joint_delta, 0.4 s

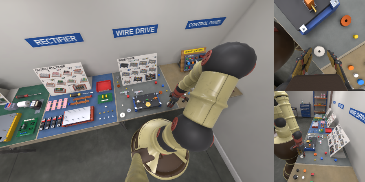R joints 39 2 41 118 1 19 -94, 316 -229 892, 0 0 -100, 82 -58 0, 59. Torso joints 254. Base. Camera 40 173 1730, 50 -12 -86, -23 -97 0

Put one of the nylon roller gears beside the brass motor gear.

R501520517491501473498500 B500500500
